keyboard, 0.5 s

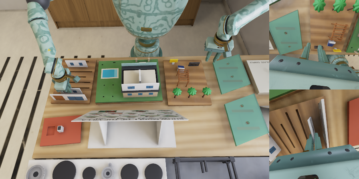R -358 821 468, 0 100 0, -2 0 -100, 5. L 368 707 572, 0 100 0, -98 0 21, 26. Base. Camera 878, -1 87 49, 100 2 0

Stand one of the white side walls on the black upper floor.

R> d15 r46 w2 e5 x5
